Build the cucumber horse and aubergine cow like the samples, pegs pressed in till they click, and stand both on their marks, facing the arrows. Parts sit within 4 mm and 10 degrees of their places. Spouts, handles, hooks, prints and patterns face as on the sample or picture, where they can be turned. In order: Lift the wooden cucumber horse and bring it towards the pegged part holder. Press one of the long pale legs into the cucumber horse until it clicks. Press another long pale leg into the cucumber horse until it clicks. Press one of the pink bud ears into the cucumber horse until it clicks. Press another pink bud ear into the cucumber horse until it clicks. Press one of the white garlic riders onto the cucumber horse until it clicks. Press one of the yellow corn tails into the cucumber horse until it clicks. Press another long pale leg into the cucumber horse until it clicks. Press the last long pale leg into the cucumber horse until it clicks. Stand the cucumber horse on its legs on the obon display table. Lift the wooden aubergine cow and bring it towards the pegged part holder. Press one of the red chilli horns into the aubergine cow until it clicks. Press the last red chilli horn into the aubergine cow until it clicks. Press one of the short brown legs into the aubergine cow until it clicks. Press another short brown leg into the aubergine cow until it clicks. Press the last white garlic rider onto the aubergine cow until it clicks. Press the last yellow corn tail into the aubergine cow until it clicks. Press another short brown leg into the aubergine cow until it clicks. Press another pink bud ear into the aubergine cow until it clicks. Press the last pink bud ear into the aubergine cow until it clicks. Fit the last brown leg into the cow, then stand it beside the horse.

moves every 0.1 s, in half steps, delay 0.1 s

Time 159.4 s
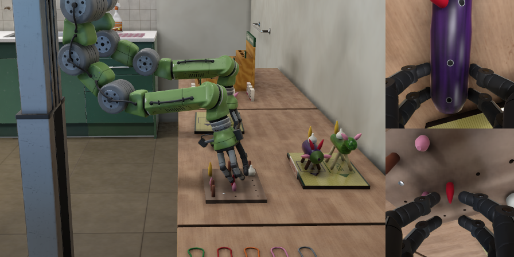C516 R534649645533594486538500593022t518481647i518519647m482519647r482481647e439593676 L531650772499600498407500537043t519529646i518470646m482470646r482529646e454582779

Li498535485m498534487r498467488
Li498535486m498534488r498467488
Li498535486m498534488r498467488
Rt500503500i500496500m500496500r500503500 Li498535485m498534487r498467488
R499500504t500505500i500494500m500494500r500506500 Li498535485m498534487r498467488
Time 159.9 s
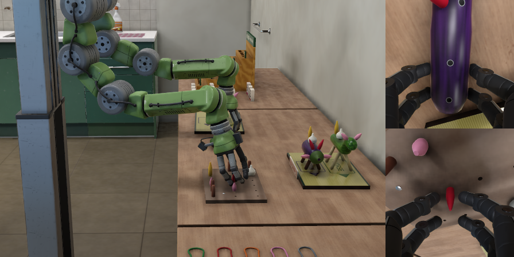C516 R534650645533593486538500593021t518482647i518518647m482518647r482481647e439594676 L531650773499600498407500537043t519529646i518470646m482470646r482529646e454582779

R499502504t500505500 Li498535486m498534488r498467488
R497502503501502498500t500505500i500494500m500494500r500506500 Li498535486m498534488r498467488
Rt500505500i500494500m500494500r500506500 Li498535485m498534487r498467488
R497498501500500500500t500505500i500494500m500494500r500506500 Li498535485m498534487r498467488
Rt500500499i500499499m500494499r500506499 Li498535485m498534487r498467488
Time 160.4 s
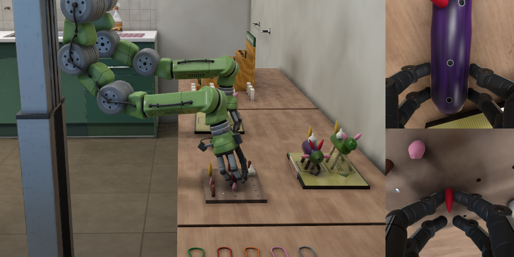C516 R534650646533593486539500592008t518488647i518512648m482509647r482490647e439594676 L531650773499600498407500537043t519529646i518470646m482470646r482529646e454582779

Rt500503499i500496498m500498499r500502499 Li498535486m498534488r498467488
Rt500507497i500489496m500493497r500506497 Li498535486m498534488r498467488
R497490501t500512496i500484494m500488494r500512494 Li498535485m498534487r498467488
R498478499t500514494i500480491m500485492r500515492 Li498535485m498534487r498467488
R500468494 Li498535485m498534487r498467488
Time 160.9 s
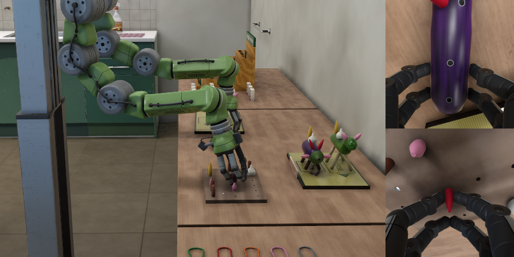C516 R534649646533593486538500592006t518489647i518511647m482505645r482494645e439594676 L531650773499600498407500537043t519529646i518470646m482470646r482529646e454582779

R506464481r500514493 Li498535486m498534488r498467489
R518466451501496498500 Li498535486m498534488r498467489
R528468430499492497500 Li498535485m498534487r498467488
R532460457500488496500 Li498535486m498534488r498467488
R525452508499484493500 Li498535486m498534488r498467488
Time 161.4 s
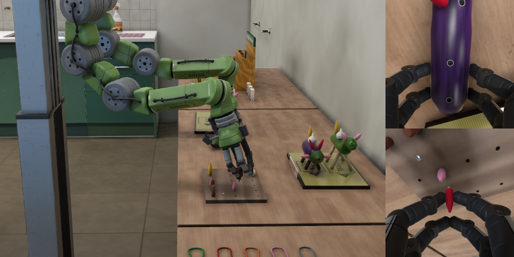C516 R540640635535593488533499594006t518489647i518511647m482505645r482494645e446590671 L531650772499600498407500537043t519529646i518470646m482470646r482529647e454582779

R508458561497482490500 Li498535486m498534488r498467488
R492470596497480490500 Li498535486m498534488r498467488
R483480612497478490500 Li498535486m498534488r498467488
R480484613497480490500 Li498535486m498534488r498467488
R479490612497480490500 Li498535486m498534488r498467488
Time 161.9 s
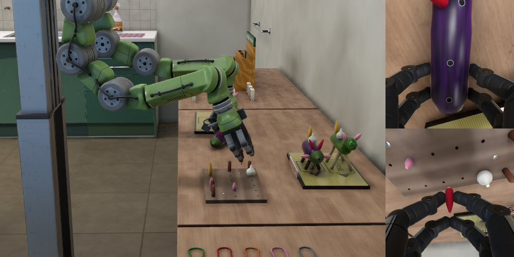C516 R539632658545589493516500599006t518489647i518511647m482505645r482494645e437592678 L531650773499600498407500537043t519529646i518470646m482470646r482529647e454582779

R479492610497480490500 Li498535486m498534488r498467488
R478494608497480490500 Li498535486m498534488r498467488
R476494609498480488500 Li498535486m498534488r498467488
R475496611498478488500 Li498535486m498534488r498467488
R475498611496480490500 Li498535486m498534488r498467488
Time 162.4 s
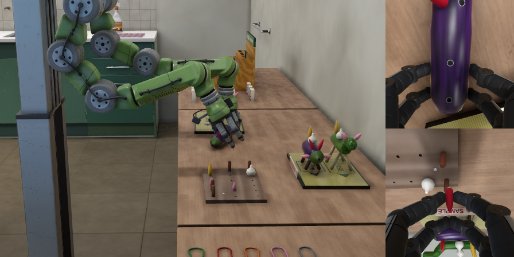C516 R533630687554584499498503600006t518489647i518511647m482505645r482494645e424595683 L531650773499600498407500537043t519529646i518470646m482470646r482529647e454582779

R476498609496480490500 Li498535486m498534488r498467488
R474500608496480488500 Li498535486m498534488r498467488
R474502608496480488500 Li498535486m498534488r498467488
R474502608496480488500 Li498535486m498534488r498467488
R472504607496482488500 Li498535486m498534488r498467488
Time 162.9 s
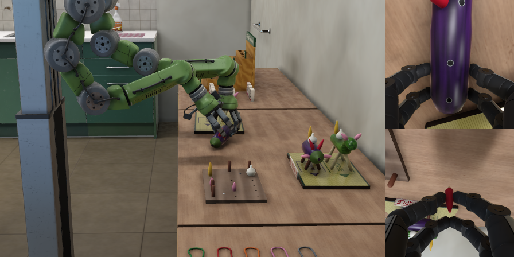C516 R527631716562578505481509598006t518489647i518511647m482505645r482494645e419597684 L531650773499600498407500537043t519529646i518470646m482470646r482529647e454582779

R471506609496482488500 Li498535486m498534488r498467488
R471508609496482490500 Li498535486m498534488r498467488
R472508607495484491500 Li498535486m498534488r498467488
R471510603497488492500 Li498535486m498534488r498467488
R473512595498492495500 Li498535486m498534488r498467488
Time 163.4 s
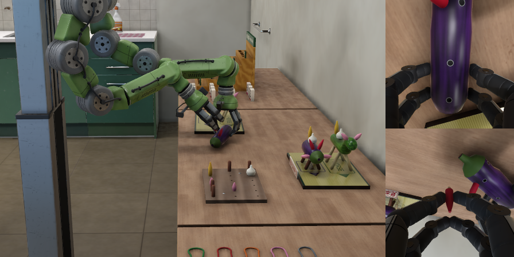C516 R520633745568573510469516594006t518489647i518511647m482505645r482494645e421598687 L531650773499600498407500537043t519529646i518470646m482470646r482529647e454582779

R485518565 Li498535486m498534488r498467488
R498522532 Li498535486m498534488r498467488
R503514510 Li498535486m498534488r498467488
R500504500e499478497 Li498535486m498534488r498467488
Re497478497 Li498535486m498534488r498467488
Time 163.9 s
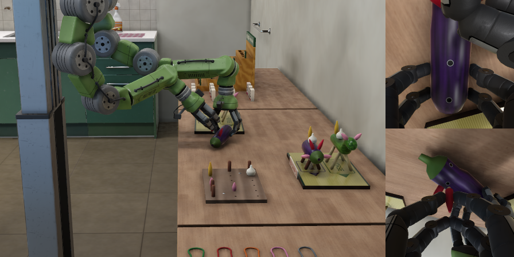C516 R519637755568572511468517593006t518489647i518511647m482505645r482494645e424598691 L531650773499600498407500537043t519529646i518470646m482470646r482529647e454582779

Li498535486m498534488r498467488
Li498535486m498534488r498467488
R499500497 Li498535486m498534488r498467488
R503504497501500503500 Li498535486m498534488r498467488
R506508496502500505500 Li498535486m498534488r498467488
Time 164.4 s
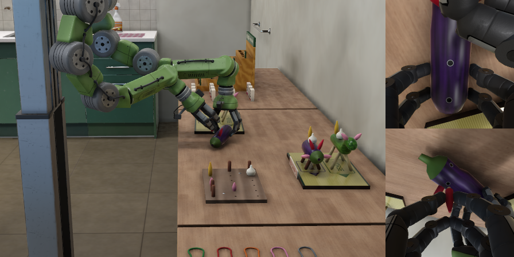C516 R519637754568573511468516593006t518489647i518511647m482505645r482494645e424596691 L531650773499600498407500537043t519529646i518470646m482470646r482529647e454582779

R506510496500500504500 Li498535486m498534488r498467488
R503512497 Li498535486m498534488r498467488
R503510497 Li498535486m498534488r498467488
R503508499 Li498535486m498534488r498467488
R503506499 Li498535486m498534488r498467488
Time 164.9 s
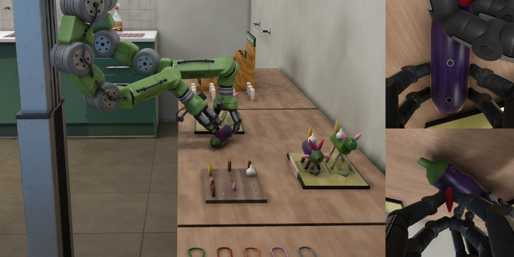C516 R521640754566574511467515593006t518489647i518511647m482505645r482494645e425597692 L531650773499600498407500537043t519529646i518470646m482470646r482529647e454582779

Li498535486m498534488r498467488
Li498535486m498534488r498467488
Li498535486m498534488r498467488
Rt500509496i500485494m500490495r500511495 Li498535486m498534488r498467488
Rt500503499i500495499m500496499r500504499 Li498535486m498534488r498467488
R498500499t500499500i500501500m500501500r500499500 Li498535486m498534488r498467488
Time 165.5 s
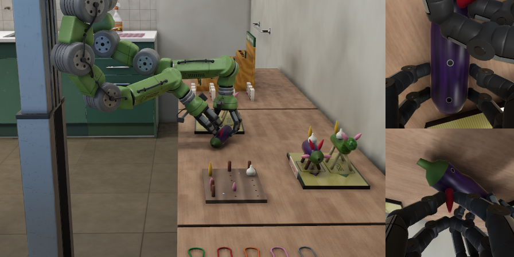C516 R521641754566574511467515593007t518489647i518512648m482506646r482494646e425597692 L531650773499600498407500537043t519529646i518470646m482470646r482529647e454582779

Rt500499500i500501500m500501500r500499500 Li498535486m498534488r498467488
R498500499t500498499i500502499m500502499r500498499 Li498535486m498534488r498467488
Rt500498500m500502500r500498500 Li498535486m498534488r498467488
Rt500495500i500505499m500506500r500494500 Lt500474490i498535486m498534488r498467488
R496494500t500497500i500503500m500507501r500494501 Li498535486m498534488r498467488
R492486499t500499500i500502500m500506501r500494501 Li498535486m498534488r498467488
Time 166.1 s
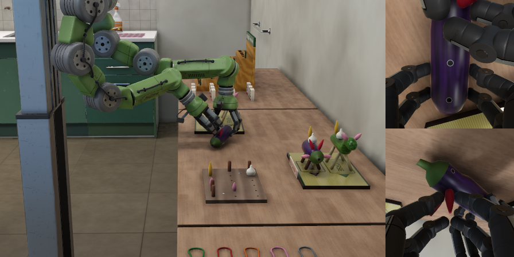C516 R521641754566574511467515593016t518484647i518516647m482510646r482489646e425597692 L531650773499600498407500537043t519529646i518470646m482470646r482529647e454582779

R487472499m500504501 Li498535486m498534488r498467488
R484464502498500499500 Li498535486m498534488r498467488
R484464502 Li498535486m498534488r498467488
R485472500 Li498535486m498534488r498467488
R491482501 Li498535486m498534488r498467488
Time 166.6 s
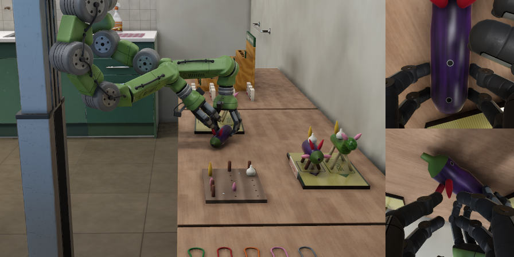C516 R518634754566574511467516593017t518484647i518517647m482515647r482485646e424595691 L531650773499600498407500537043t519529646i518470646m482470646r482529647e454582779

Li498535486m498534488r498467488
Li498535486m498534488r498467488
Li498535486m498534488r498467488
Rt500503500i500496500m500497500r500502500 Li498535486m498534488r498467488
R497500501t500506500i500494500m500495500r500505500 Li498535486m498534488r498467488
R499502504m500495500 Li498535486m498534488r498467488
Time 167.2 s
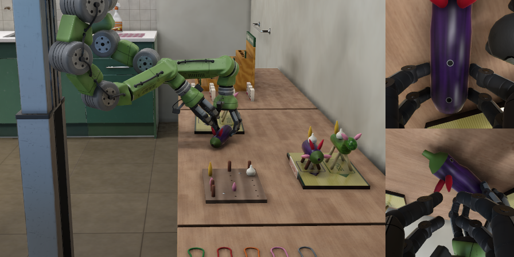C516 R518632754566574511467516593013t518486647i518515647m482514647r482485646e424595691 L531650773499600498407500537043t519529646i518470646m482470646r482529647e454582779

R499502504t500506500i500494500m500495500r500505500 Li498535486m498534488r498467488
R499502504t500506500i500494500m500495500r500505500 Li498535486m498534488r498467488
Rt500506500i500494500m500494500r500505500 Li498535486m498534488r498467488
Rm500495500r500505500 Li498535486m498534488r498467488
R498500499t500505498i500493497m500494498r500505498 Li498535486m498534488r498467488
